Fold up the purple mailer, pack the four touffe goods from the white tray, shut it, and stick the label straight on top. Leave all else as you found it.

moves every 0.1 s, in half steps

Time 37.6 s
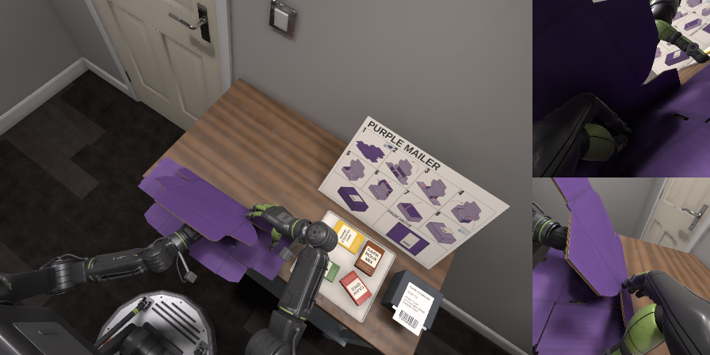C566 R512727311462592493442482579096t515488623i522606624m504607625r487607622l472604602e516698230 L482738320551571549448571452000t513451622i522447626m503449626r488453622l472451609e371739275

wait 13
Ri499497501
hold
hold
hold
hold
hold
Ri500498500
hold
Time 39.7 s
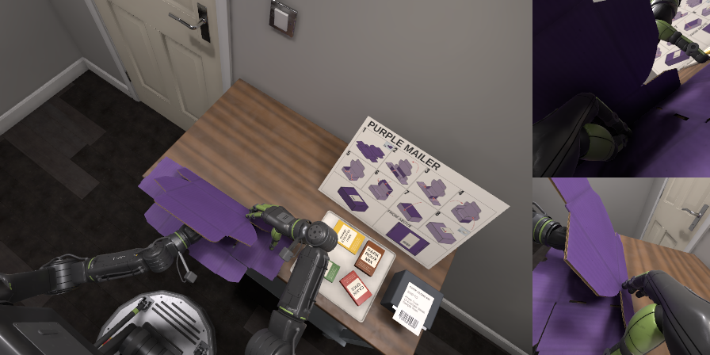C566 R512727311462592493442482579096t515488623i521605624m504607625r487607622l472604602e516698230 L482738320551571549448571452000t513451622i522447626m503449626r488453622l472451609e371739275

hold
Ri501498501
R500500498498502500500i501497501
R502498500495510505500i501496501
R503496504490520512500i500494501
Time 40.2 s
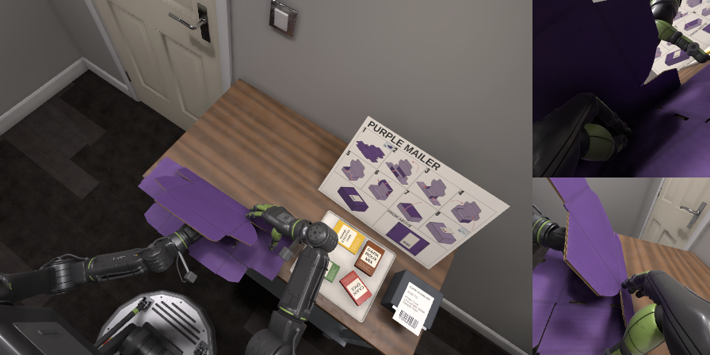C566 R512727311460591492445483582096t515488623i522606624m504607625r487607622l472604602e516698230 L482738320551571549448571452000t513451622i522447626m503449626r488453622l472451609e371739275

R507492505483532523500i500493502
R513490506476542530500t500508502i499491503m500495500r500495500l500497502
R519494507474544532500i500494502
R521498507478546531500i500498501m500495500
R516504500483552519500i500501500m500495500r500496500l500497501e513528448
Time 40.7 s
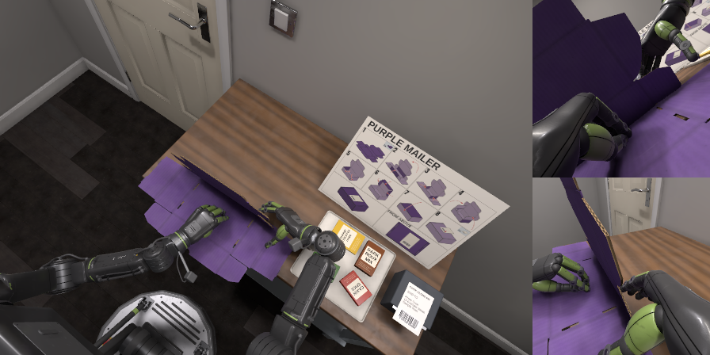C566 R515725313434575496483491598091t515495625i521599626m504602625r487602622l472602604e517700227 L482738320551571549448571452000t513451622i522447626m503449626r488453622l472451609e371739275

R509506491484556504500t500505501i500499500m500499500r500495500l500495502
R502508486485560496500t500507501i500495501r500495500l500496502 L498514498
R500506486485562492500t500508501m500501500
R496504484485556492500t500507500i500496500m500499500r500498500
R489500483485550496500t500506500i500496500m500498500l500499501
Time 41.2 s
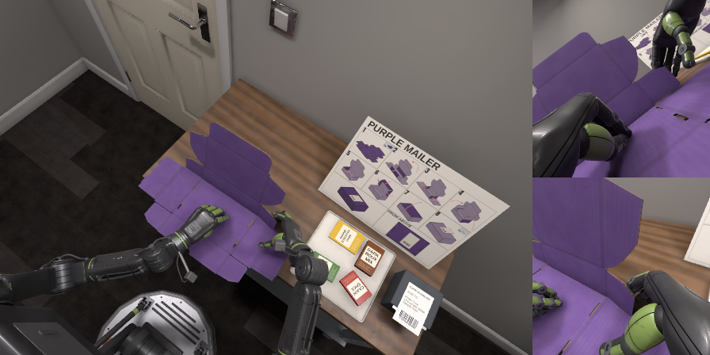C566 R517728310439577521537505593080t515503626i521596626m504601625r487596622l472597606e520708206 L482738320551571549448571452000t513451622i522447626m503449626r488453622l472451609e371739275

R474486486484534502500t500506500i500496500m500497500r500498500l500498501
R460472490483518507500t500507500i500495500m500496500r500497500l500497501
R455470511481506509500t500508500i500494500m500495500r500496500l500497501
R455472535481500511500t500508499i500493500m500495500r500496500
R459482554483500511500t500508499i500493500m500495500r500496500l500497501
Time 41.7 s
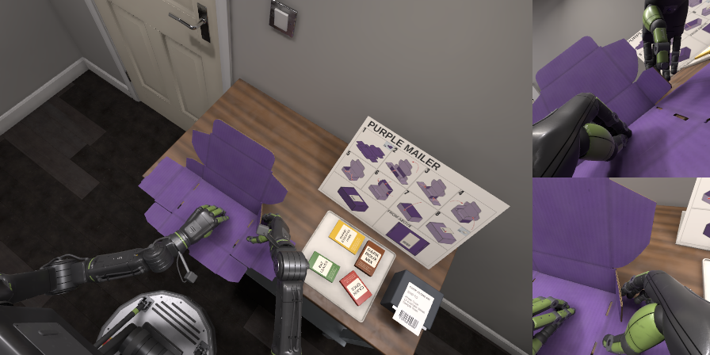C566 R508722311438576518551522583063t515514625i520589626m504594625r487592622l472593608e521706209 L482738320551571549448571452000t513451622i522447626m503449626r488453622l472451609e371739275

R465494562487500508500t500508499i501492500m500494500r500494500l500495502
R475504552493498505500t501510498i501490499m500491499r500494500l500494501
R485508537496498503500t501511498i501490499m500490500r500491500l500491501
R503504506502500500500t501513497i500490498m500489499r500490500l500490500
R519498477511500494500t500512497i500490499m500491500r500490500l500490500 L498512498
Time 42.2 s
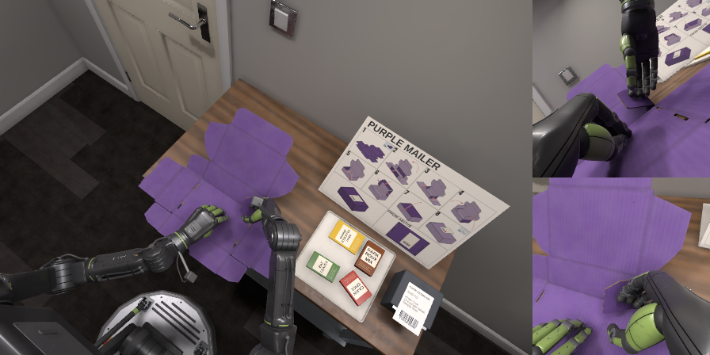C566 R503723322435575513550530581035t516528623i521575625m504582625r487581622l472582609e517704222 L482738320551571549448571452000t513451622i522447626m503449626r488453622l472451609e371739275

R536500444522500487500t500511497i500491499m500491499r500491500l500492500 L498506498
R545504421529500480500t500510497i500492499m500492499r500493500l500493500 L498496498
R534506416530504473500t501509498i500492499m500493499r500495500 L496480499495502505500t502510503i500497501m500495501r499490502l497491502
R513508423527510466500t501508498i500493499m500494500 L492466501492504511500t501530504i501477502m499474502r498474503l497476503
R485506440520516457500t499486505i500505502m500502502l500499500 L485466506481506523500t501544502i502464500m498458500r499459501l499460499e511472573
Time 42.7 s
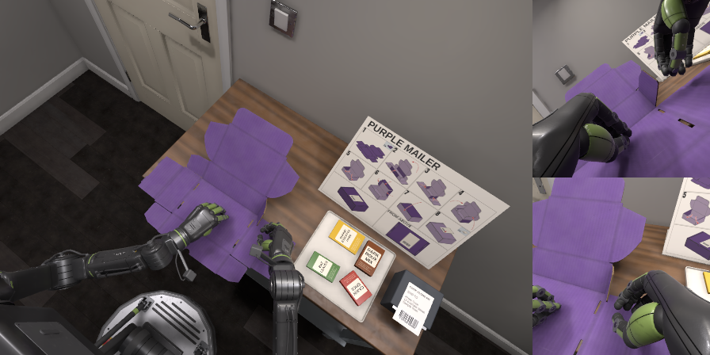C566 R513725304454582534557497582007t517543619i521561623m504570624r487571622l472572609e521709193 L482734320548575545444566450002t515461624i522443627m503443627r486444624l469442612e372738279

R463500455515522449500t498481505m500500501 L477476509469508535500t500540500i499463498m501466499r501463498l502465496e518458592
R457498466515526447500t498482505i500508502m500500501 L473482512464510544500t500527498m502483498l503478495
R457498468515528447500 L473486512463512548500t500519497m502491498r501489498l503491497
R457500466514530445500 L477484509464518544500t500508499
R459502466514530445500 L479486509467524539500t500501500
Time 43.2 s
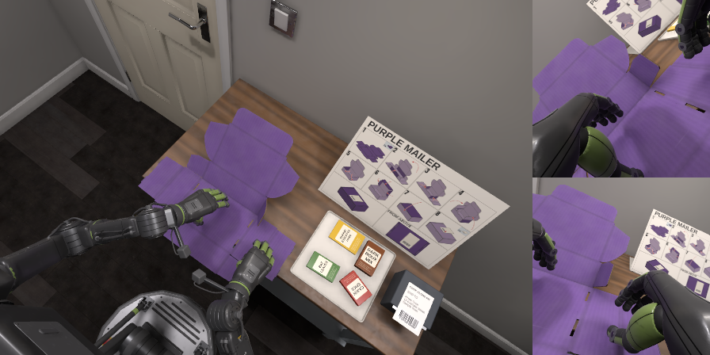C566 R504726293508586550563456564030t515525625i521569625m504569625r487570622l472572609e510721184 L475730322517598514420522444082t515504624i521406626m504407626r487406622l472406607e380725300

R457502466514530445500 L484490516478536528500t500497501l500498500
R455504468515528447500 L489494522488550514500
R445508470514518456500 L489498524493558507500
R431510472511502464500e461520481 L492498525494560503500
R415512474511482478500e484504472 L494498525494560503500
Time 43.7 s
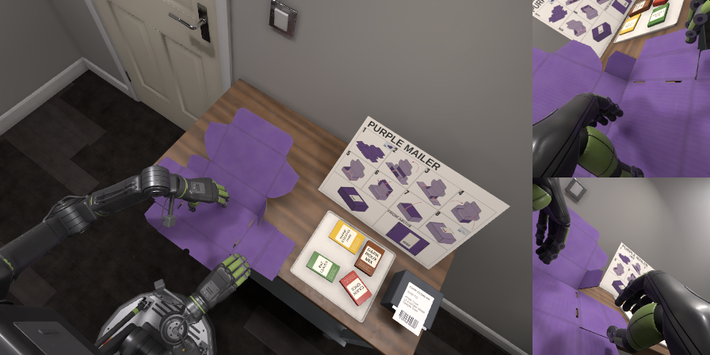C566 R492727285552565555547424546030t515524625i521569625m504569625r487570622l472572609e493733181 L471730328503600498401503485080t515501624i521406625m504406625r487405622l473406607e380715312

R404514478508468489500e497496464 L494498525494560503500
R405518488507464495500 L495500521494556503500
R415526498506468497500 L494506517496548503500
R429534514504478497500 L497520510498532502500
R442536531502486498500 L497530505500514500500
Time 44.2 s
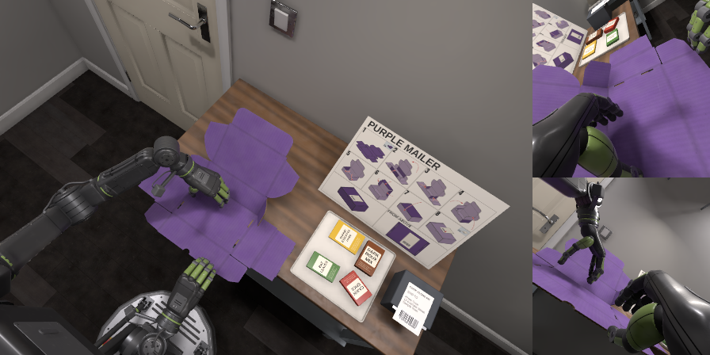C566 R468734284538558572528419551030t515524625i521569625m504569625r487570622l472572609e489733176 L470732333498600493405500532080t515501624i521406625m504406625r487405622l473406608e385707317

R462528542502490500500 L498530500500504500500
R481518549e492510544 L498528498
R496508543500498500500 L500520498
R505500534 L498516498
R505498519 L498516498m499499501
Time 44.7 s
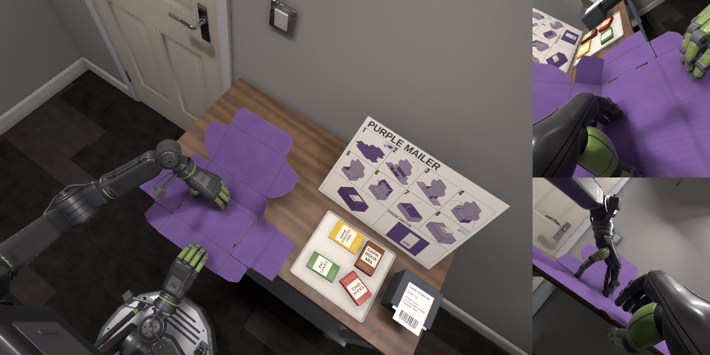C566 R463738296535557574525418552030t515524625i521569625m504569625r487570622l472572609e486736186 L470737333499600494406502534080t515501624i521406625m505407624r487405622l473406608e385708316

Lt500499500
hold
hold
Lm499498502
hold
R502500502 Lt501498500m499497502
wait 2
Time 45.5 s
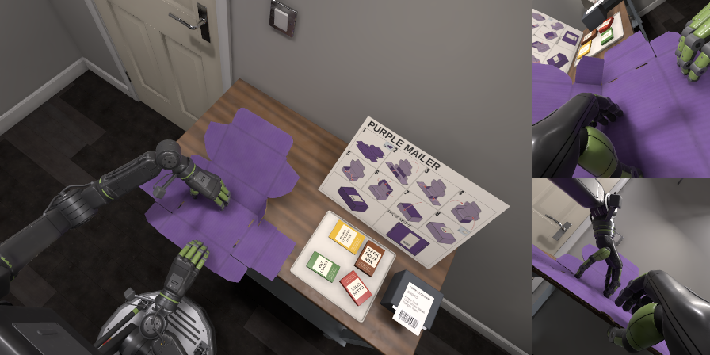C566 R463738297535557574525418552030t515524625i521569625m504569625r487570622l472572609e486736187 L470737333500600494406502534080t515501624i521406625m504406625r487405622l473406607e385708316

hold
R500488500 Lt501498501m499497502
R500474500
R500460502
R503452506
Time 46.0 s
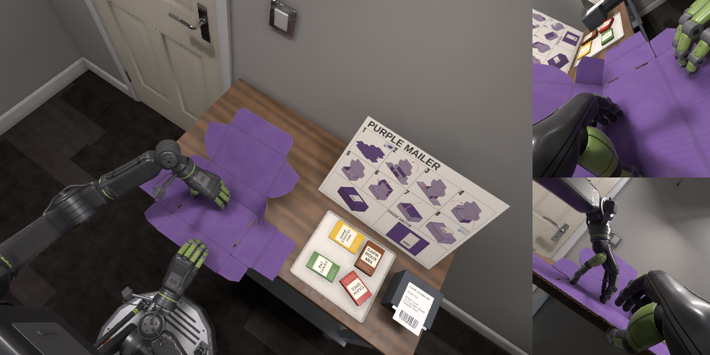C566 R463732297535558574525418552033t514521625i521569625m504569625r487570622l472572609e486736187 L470737333500600494406502534079t515501625i521406625m504406626r487405622l473406607e384708316

R508448511 Lt501498500m499496501
R513448516t501505499e512496527
R516452524e515494534 Lm499496500
R521460531t501510498 Lm499496500
R526470539498500500500t501513498
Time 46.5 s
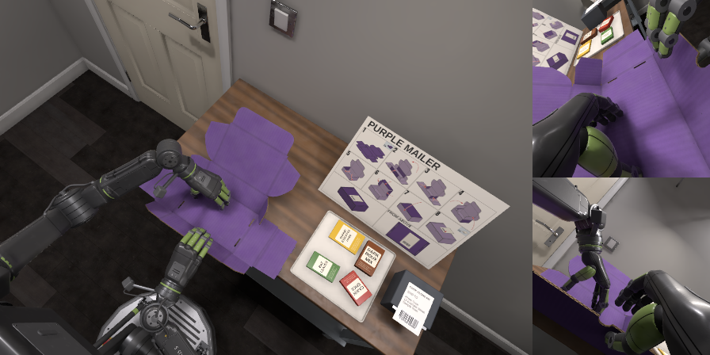C566 R467721303535558574525418552038t514517625i521569625m504569625r487570622l472572609e489735194 L471736333499600494406501533079t515500624i521406625m503405625r487405622l473406607e385708316

R527478545496500503500t502514498
R529488544494500503500t502515498
R529496544492500503500t503515498 Lt501499500m501497501
R526506541491500505500t503514498e513488536
R521510535491500505500t502512498e513488531 Lt501501500m502498501
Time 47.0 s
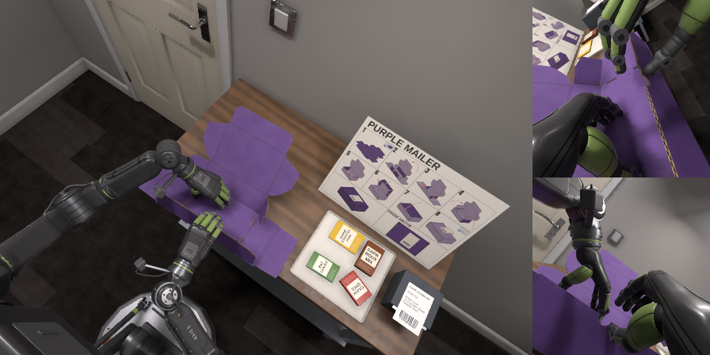C566 R474719314532564570528423558027t516528624i521569625m504569625r487570622l472572609e492733204 L471737334500600494406502533079t515499624i521406625m503404625r487405622l473406607e385708316

R518512526492500503500t501508498e507492521 Lt500501500
R513510518494500503500 Lm502499501
R508508511t500502499 Lt500502500m502499501
Rt500499500
Rt499498501 Lt499502500m502499501
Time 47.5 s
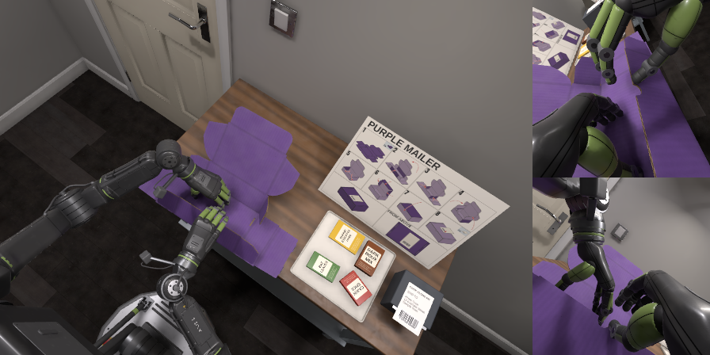C566 R476720317531567568529426560023t516532623i521569625m504569625r487570622l472572609e493732208 L471737334500600494406502533079t516499625i521406625m503405625r487405622l473406607e385708316

Rt499496501 Lm503499501
R504502497t499489502i500505500m500505500r500505500l500505500 Lt499503500
R506492489504500497500t499473501i500517500m500517500r500513500l500517500 Lm503500501
R509478478507498495500t499459499i500527500m500522501r500523500l499524497
R513470464511496494500t499460497m500520501l500519496 Lt499503499
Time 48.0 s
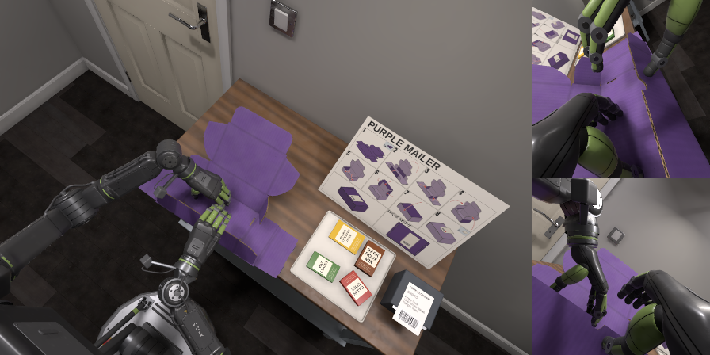C566 R477717314532563570527423557072t516501624i521590626m504587626r487587622l472592608e494731205 L471737334500600494406502533080t516500625i521406625m505404625r487405622l473406607e385708316

R516472447511496494500t499470494m500514499r500515499l500510496 Lt499499500i500501500m500501500
R524492432510498497500t500483495m500507499e531488423 Lt500493500i500504500m499502500
R535512422508500497500t500494498e534480404 Lt500490501i500505501m499504501
R552522430504500499500t500510504e538468403 Lt500492501i500503501m500504501
R569522443499502504500t500516505l500502499e542458415 Lt500494501i500499500m500504501
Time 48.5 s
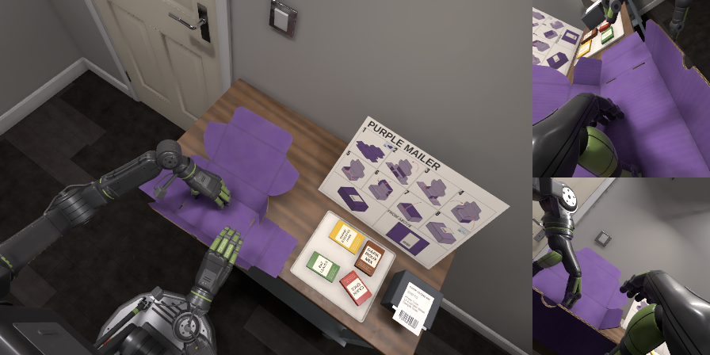C566 R488718295533558575525419553096t515484622i521597625m504597625r487597621l472596606e503726183 L471737333499600494406501533076t515498625i521410626m504403625r487405622l473406607e385708316

R579522460494504511500t500515504e543452435 Lt500497500
R579520474488506518500e541452460 Lm500503500
R569512502482510529500e536464501
R555502528477514538500e535476543 Lt500498500i500499500
R542500536476514546500t499501500 Lm501502501
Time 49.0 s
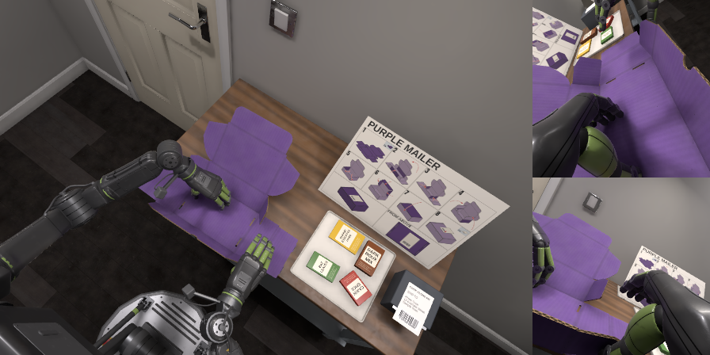C566 R506722294520575562549437560088t515494624i521597625m504597625r487597621l473597606e514715178 L471737333499600494406501533078t515500624i521408626m503404624r487405622l473406607e385708316

R534502536475512552500 Lt501499500i500499500
R527508530476512554500t499503501 Li500499500
R520512525478510556500
R515514520480508557500t500504501
R509514521482504555500t501505501 Li500499500
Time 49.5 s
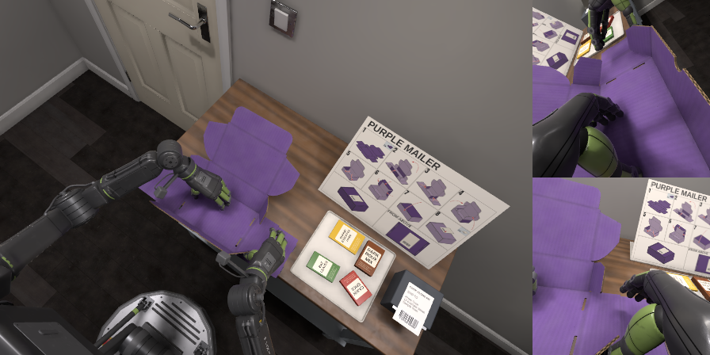C566 R512726301480587545576485563087t514495624i521597625m504597625r487597621l473597606e519711191 L471737333499600494406501533079t515500624i521407626m504404624r487405622l473406607e385708316

R494510527486492540500 Lt500500501
R477504534491480524500
R461502538495470509500t502503500e506488540
R449502538495466497500t503501500 Lt500498500i500501500
R446502534488472486500 Lt500493500i500503500m500502501
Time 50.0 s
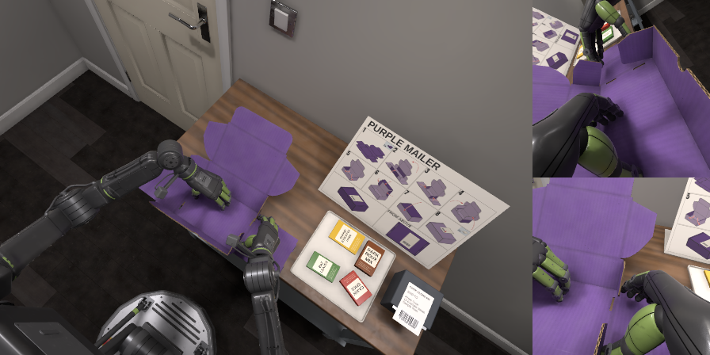C566 R503727310460587530560500580083t514499625i521597625m504597625r487597621l473597606e521708202 L471737333499600494406501533079t515500625i521407626m504405624r487405622l473406607e385708316

R444504532482480474500t503499500 Lt500489500i500505500m500504501
R450508530481482466500t503499500
R459512522481480464500t502505500i501494500m500494500r500493500l500494502 Lt500493501i500501500m500503501
R472514514483482470500t500511500i501488500m500488500r500487500l500488503 Lt500496501i500498500
R485514506489486479500i501488500m500488500r500487500l500489502 Lt500499500i500497500
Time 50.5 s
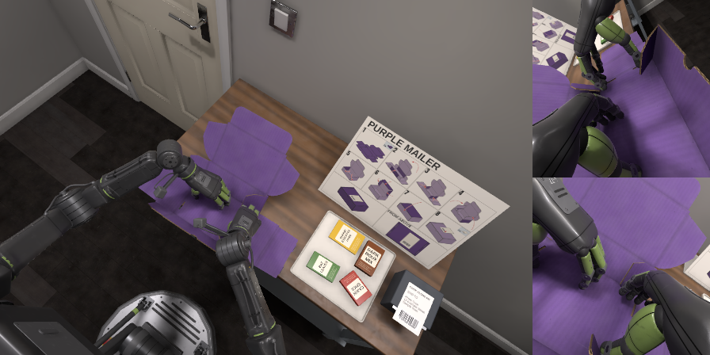C566 R493731315483598508545500589068t515506625i521589625m504589625r487588621l473586610e518705219 L471737333499600494406501533075t515497625i521410626m504404625r487405622l473406607e385708316

R494510499492490487500t500505500i500498500m500499500r500495500l499499500 Lm500503501
R495508497495494493500t501520498i500490500m500495499r500497500l499500499 Lt500501500i500498500
R498508498497498494500t502534493i499482498m500491498
R498510498499498494500t503537490i499478497m500487498 Lt500501500
R498514498499498496500t502520494i500487498m500490499 Li500499500m501501501
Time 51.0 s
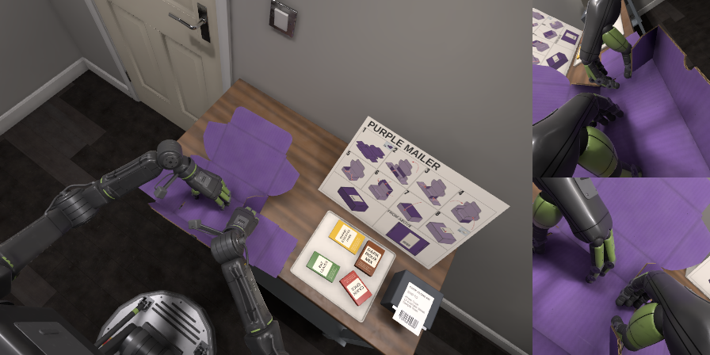C566 R493734315490599504541500591015t517542618i520567623m504576623r487583621l472585609e517705222 L471737333499600494406501533077t515498625i521407626m503405625r487405622l473406607e385708316

R498518498t500497501i500499500m500498500
R498516500t499481506i500509501m500503501 Lt500501500
R498514498t498474507i500513502m500507502
R498514498t499479504i500511501
hold
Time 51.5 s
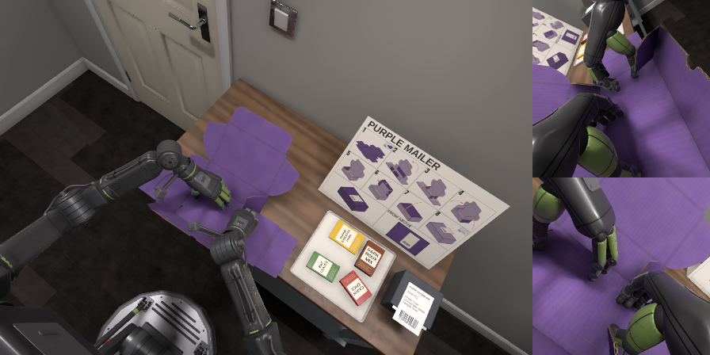C566 R493735315491599505541499591034t515525623i520575625m504574623r487583621l472585609e516706221 L471737333499600494406501533077t515498625i521407626m503404625r487405622l473406607e385708316

hold
Rt500491501m500507502
Rt500491501i500505501
Rt500491501
R497514496496502501500t500491501 L494516499499502504500
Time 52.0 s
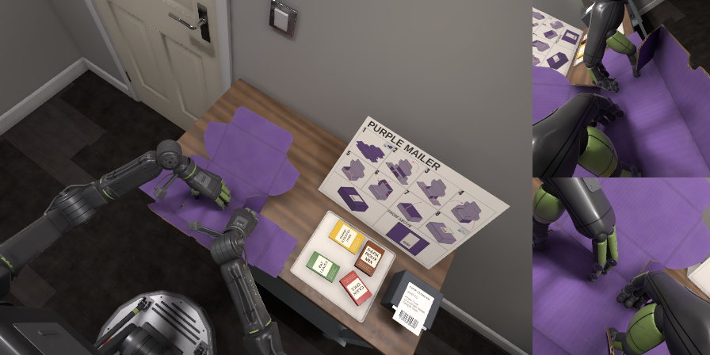C566 R492735315491599505541499591041t515520623i520576625m504575623r487583621l472585609e516706221 L471737333499600494406501533077t515498625i521407626m503404625r487405622l473406607e385708316

R495514495496504501500m500507502 L493516497499504504500
R495514491498506500500i501505500 L493516497499508504500t500502500
R492514489498508502500t501495501 L493516495499510504500
R492514489496508503500 L493516495499508504500
R492516489496506503500 L493516497499506504500
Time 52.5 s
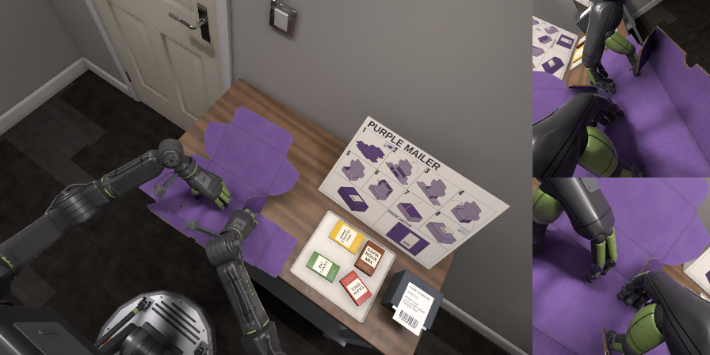C566 R492735314491599506546499589049t514518624i521582625m504581624r487583621l472585609e516706221 L471737333499600494408501539078t516498625i521407626m503405625r487405622l473406607e386708316

hold
Lt499500500
R495516493 Lm501502501
Lt499499500i500501500
hold
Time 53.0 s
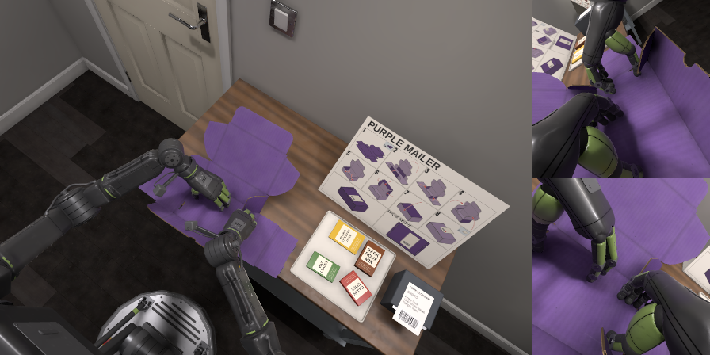C566 R491735313491599506547499588050t514518624i521582625m504582624r487583621l472585609e516707221 L471737333499600494408501540078t516499625i521407626m503405625r487405622l473406607e386707316

Rt501495500
Lt499500500
L493508497i500499500
L492498497498500502500
L486484500494492501500t499501500
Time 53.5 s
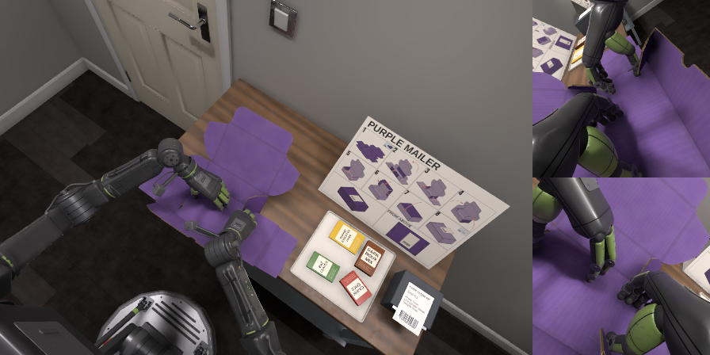C566 R491735314491599506547499588051t514516624i521582625m504582624r487583621l472585609e516707221 L470736333499600493408501539077t515499625i521407626m504405626r487405622l473406607e386708316

L479470505490482497500t500502500i500499500m500501500
L463470511478464491500
R495516491496502503500 L446480516468446487500
L436484517461436485500
R492516489496504503500 L434484518460436486500
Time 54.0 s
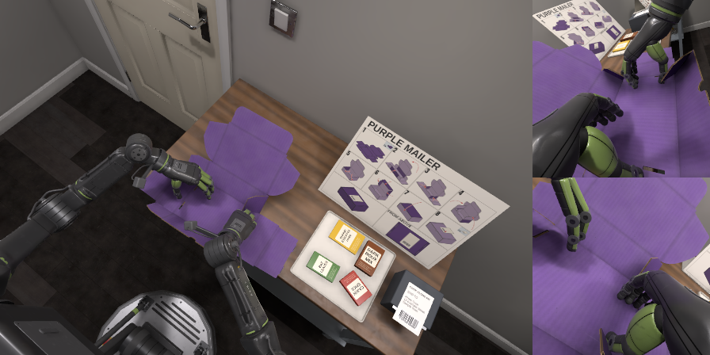C566 R491735313491599506548499588051t514516624i521582625m504583624r487583621l472585609e516707221 L458730336517594470402515492080t515501625i521406626m504406625r487405622l473406607e370715314

R492516487496504503500 L436486517461436483500
R494516487496504503500 L436488517461436483500
R494516489 L437490525463446483500
L439492537467460479500
R497516490 L440500561474482472500e483512478
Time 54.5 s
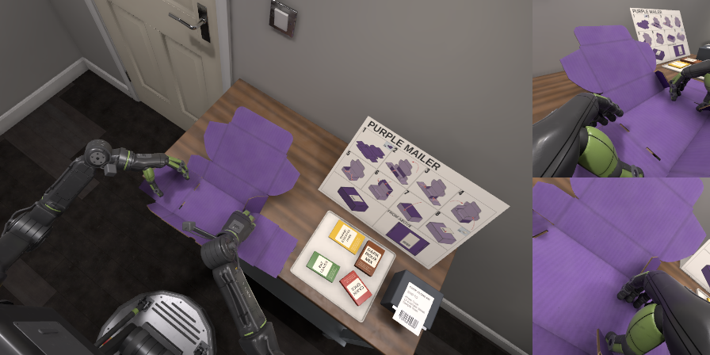C566 R490735313492599507550498587053t514516624i521582625m504586624r487583621l472585609e515707220 L441727345551574456421520442080t515501625i521406626m504406625r487405622l473406607e350723302

L445506583481502466500
L464504588485506466500
L489502589489500467500
L524498581492490473500
L551496573493480481500
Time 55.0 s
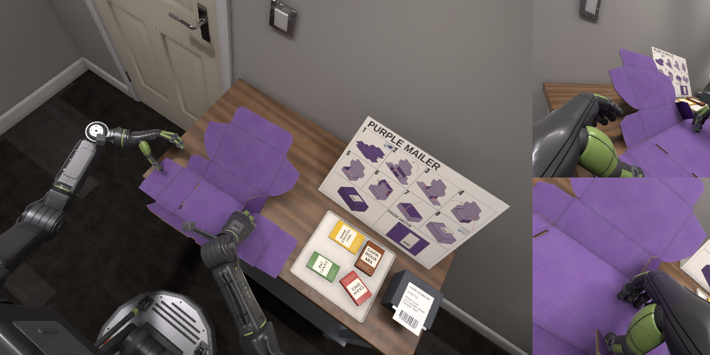C566 R490735313492599507550498587054t514515624i521582625m504586624r487583621l472585609e515707220 L439727369571549450431535436080t515501625i521406626m504406625r487405622l473406607e360720309

L553496559494480489500
L540496541497486492500
L521498521499492496500
hold
hold
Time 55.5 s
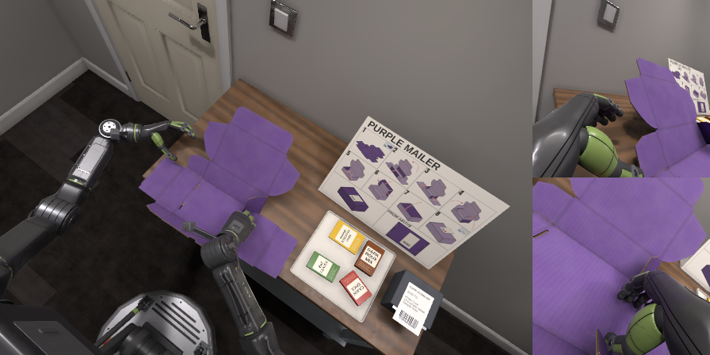C566 R490735313492599507550498587054t514515624i521582625m504586624r487583621l472585609e515707220 L447726377578544456439537430080t515501625i521406626m504406625r487405622l473406607e370716312

hold
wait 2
L502496498
L501494496
hold
hold
